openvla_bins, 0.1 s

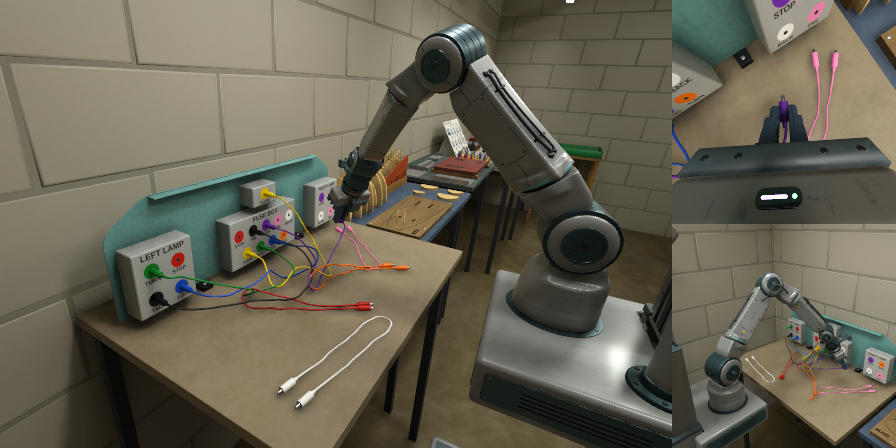R 10 -18 1097, -28 64 72, 86 -16 48, 12. Base. Camera 492, 4 -93 -37

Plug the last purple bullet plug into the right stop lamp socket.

130 116 139 129 106 120 0 128 128 128
